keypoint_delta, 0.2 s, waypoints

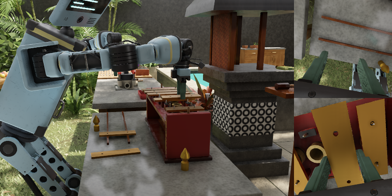R 147 258 1224, 0 100 1, 14 1 -99, 48. L -194 226 1729, 0 100 -1, 14 -1 -99, 54. Base. Camera 506, 0 22 98, 100 1 0

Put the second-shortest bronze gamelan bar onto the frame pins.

R499511501501501487498499507 L500500500
